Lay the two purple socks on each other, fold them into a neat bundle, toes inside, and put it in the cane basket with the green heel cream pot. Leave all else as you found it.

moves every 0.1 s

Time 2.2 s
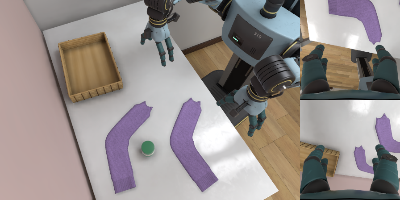C561 R507656392500600500561500421112t519434631i519566631m481566631r481434631e548633450 L572656325500600500439500579112t519566631i519434631m481434631r481566631e641625350

R501500502 L501499501
R501498502e500500498 L501498501
R501494502e500496498 L501493501e498494500
R501487502e499488499 L501486501e498487500
R501479502e499482498 L501478502e497480500
R501471502e501480494 L500471502e496475501
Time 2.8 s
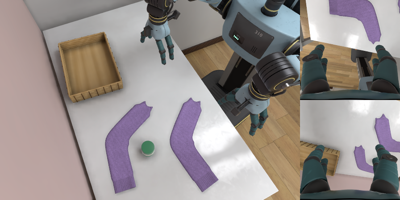C561 R507653392500600500561500421112t519434631i519566631m481566631r481434631e548629450 L572652325500600500439500579112t519566631i519434631m481434631r481566631e641622350

R501467502e502482488 L500466502e495473501
R501466501e502483487 L500466501e495472502
R501469501e501478492 L501468501e497472501
R501471501e500474497 L501470501e498472500
R502471502e500474497 L501470501e498472500
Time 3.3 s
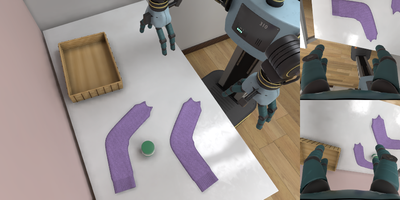C561 R507640392500600500561500421112t519434631i519566631m481566631r481434631e548620447 L572639325500600500439500579112t519566631i519434631m481434631r481566631e640610351

R502470502e500474497 L501470501e497472500
R502471502e499472499 L501471501e498472500
R501471502e500472499 L501470501e498472500
R501471503e499472500 L500470501e498472500
R501472503e499471501 L500471502e498472500
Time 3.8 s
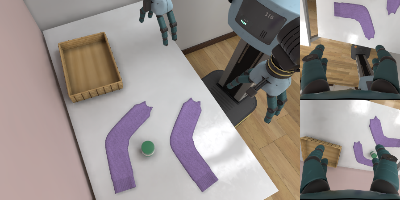C561 R507628392500600500561500421112t519434631i519566631m481566631r481434631e548608447 L572627325500600500439500579112t519566631i519434631m481434631r481566631e640598351

R501472502e499472500 L500472502e498472500
R501473502e499469503 L501472502e499472500
R501476502e497466508 L501475501e500472498
R502482502e497470509 L501481501e500478498
hold
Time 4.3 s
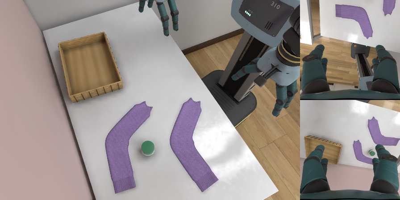C561 R507617392500600500561500421112t519434631i519566631m481566631r481434631e548595449 L572617325500600500439500579112t519566631i519434631m481434631r481566631e641587350

hold
hold
hold
hold
R501499503
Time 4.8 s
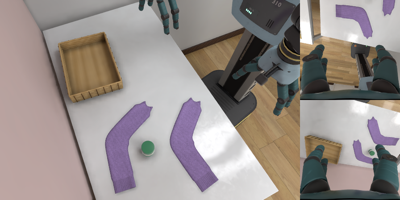C561 R507616392500600500561500421112t519434631i519566631m481566631r481434631e548593450 L572616325500600500439500579112t519566631i519434631m481434631r481566631e641585350

hold
B502500499
B507501497
B515503494
B524504492
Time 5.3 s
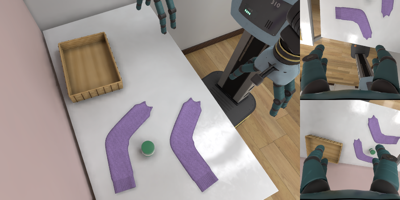C561 R504616391499600500560500420112t519434631i519566631m481566631r481434631e545593448 L568616323500600500440500580112t519566631i519434631m481434631r481566631e637586348

B531505489
B537506486
B543507484
B547507483
B550507481
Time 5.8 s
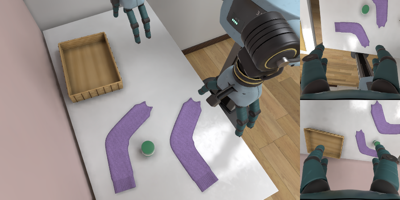C561 R484616382500600500556500417112t519434631i519566631m481566631r481434631e530593438 L544616310500600500444500583112t519566631i519434631m481434631r481566631e617586332

B552508480
B553508480
B553508480
B551508481
B548507482
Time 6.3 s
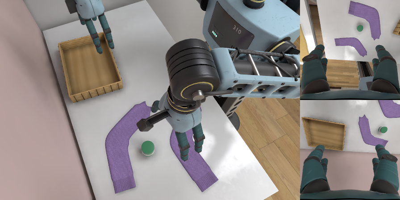C561 R459616373500600500549500413112t519434631i519566631m481566631r481434631e509593425 L513616297500600500451500587112t519566631i519434631m481434631r481566631e588585314

B544507484
B539506486
B532505488
B525504490
B518503493
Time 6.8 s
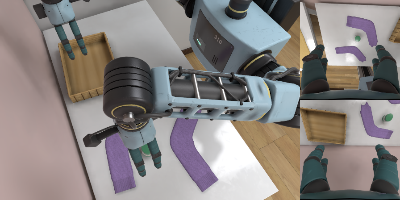C561 R442616368500600500545500411112t519434631i519566631m481566631r481434631e494592418 L493616290500600500455500589112t519566631i519434631m481434631r481566631e567585302

B510502496
hold
hold
hold
hold
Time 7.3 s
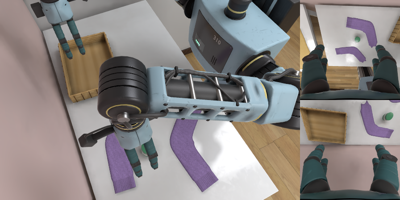C561 R442616368500600500545500410112t519434631i519566631m481566631r481434631e492592417 L492616290500600500455500589112t519566631i519434631m481434631r481566631e564585300

hold
hold
hold
hold
R506507502500495500500t500504500i500496500m500496500r500504500 L500508501t500495500i500505500m500505500r500495500
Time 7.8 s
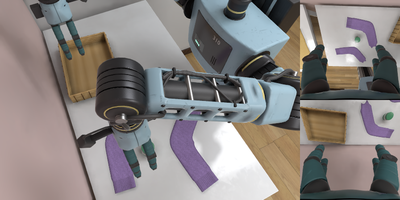C561 R441616368500600500545500411112t519434631i519566631m481566631r481434631e492593417 L492616289500600500455500589112t519566631i519434631m481434631r481566631e564585300

R511517501500489500500t500512500i500488500m500488500r500512500e496489525 L497519500500501500500t500488500i500512500m500512500r500488500e498511489
R520532499500479500500e492487540 L493538498500503500500t500488500i500512500m500512500r500488500e498516483
R529544497500470500500t500511500i500489500m500489500r500511500e490490545 L491553496500504500500t500489500i500511500m500511500r500489500e498523478
R537553496499462500500t500511499i500490499m500490499r500510499 L489566495500504500500t500489500i500511500m500511500r500489500e497527476
R542560495499457500500t500511500i500489500m500489500r500511500 L488573495500505501500t500489500i500511500m500511500r500489500e494530477
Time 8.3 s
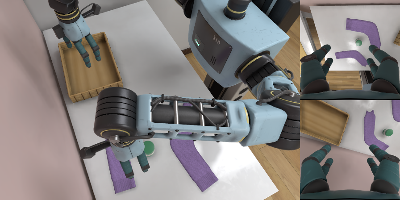C561 R450632367499600500573501431083t519452631i519550631m481550631r481450631e490588431 L488635288501600500459500591082t519548631i519450631m481450631r481550631e564592294

R544563495499455500500t500511500i500489500m500489500r500511500 L487577495500505501500t500489500i500511500m500511500r500489500e491535478
R544565495500455499500t500512500i500488500m500488500r500512500 L487579495500505501500t500489500i500511500m500511500r500489500
R544565496500455499500t500512500i500489500m500489500r500511500 L487579494500505501500t500489500i500511500m500511500r500489500
R543565496500455499500t500512500i500489500m500489500r500511500 L487579494500505501500t500489500i500511500m500511500r500489500
R543565496500455499500t500512500i500488500m500488500r500512500 L487579494500505501500t500488500i500512500m500512500r500488500
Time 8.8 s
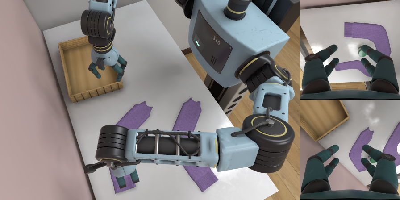C561 R467658364499600500599501488050t519469631i519535631m481535631r481465631e485591439 L483667285501600500466500594050t519532631i519466632m481466632r481534631e560605287

R543565496500455499500t500511500i500488500m500488500r500512500 L487579494500505501500t500488500i500512500m500512500r500488500
R543565495500454499500t500505500i500489500m500489500r500511500 L487577494499505501500t500494500i500511500m500511500r500489500
R543565495500455499500t500504500i500494500m500494500r500506500 L487573495499505501500t500496500i500506500m500506500r500494500
R542565495499455499500i500498499m500498499r500502499e490523479 L490559496t500497499i500503499m500503499r500497499
R542563496499456499500t500506499i500493498m500493498r500507498 L493544498500503501500t500492498i500509497m500509497r500491497
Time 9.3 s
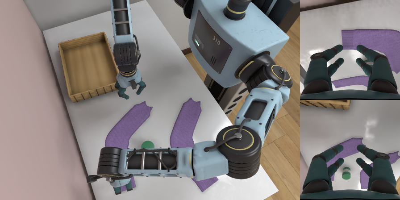C561 R484685362499600501587500549029t519478631i519523631m481523631r481477631e480599434 L477695283501600500472500596029t519522631i519477631m481477631r481523631e552619286

R538557497499460499500t500501500i500498500m500498500r500502500 L496526499t500499500i500502500m500502500r500498500
R532547497499467500500
R521531499500478500500
R511516500
hold
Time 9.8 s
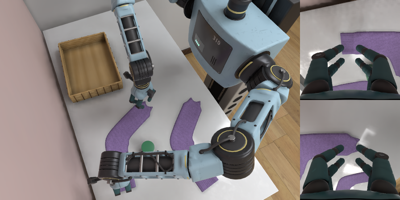C561 R494700361500600501564500577027t519479631i519522631m481522631r481478631e479606426 L476700282500600500473500596026t519521631i519479631m481479631r481521631e550623286

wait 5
R501499502 L502498502
hold
hold
hold
hold
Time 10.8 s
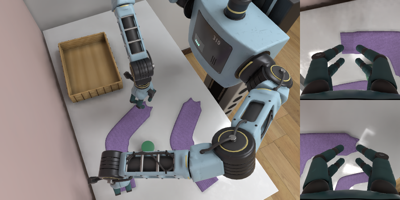C561 R494700361500600500564500577027t519479631i519522631m481522631r481478631e479607426 L477700282500600500473500596026t519521631i519479631m481479631r481521631e551623286

R500503501 L501503501
R501508500 L501508501
R501516500 L501516500
R501522499 L500523500
R501527499 L500528499
